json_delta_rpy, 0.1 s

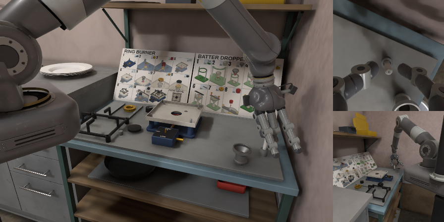R 682 -290 869, 14 -19 -97, -63 -78 6, 29, tips 0 -27 176, 30 122 159, 0 25 178, -30 118 163. Base. Camera -9 -561 1231, 61 68 -39, 75 -66 2

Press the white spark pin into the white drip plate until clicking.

{}
